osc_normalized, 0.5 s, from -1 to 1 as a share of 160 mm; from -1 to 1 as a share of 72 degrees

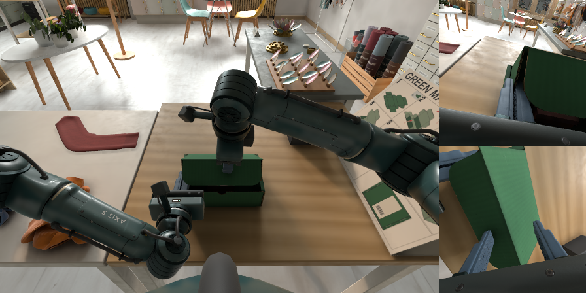R 468 -20 166, 35 1 -94, 94 -6 35, 61. L 463 91 93, 98 1 -20, 1 -100 0, 2. Base. Head 0 43. Camera 112 0 527, 73 0 -68, 0 -100 0

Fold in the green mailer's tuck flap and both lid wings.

[0.008, 0.011, -0.018, -0.010, 0.005, 0.025, -0.10, -0.001, 0.000, -0.003, -0.006, -0.002, -0.001, 0.73, 0.000, 0.000, 0.000, 0.000, 0.000]
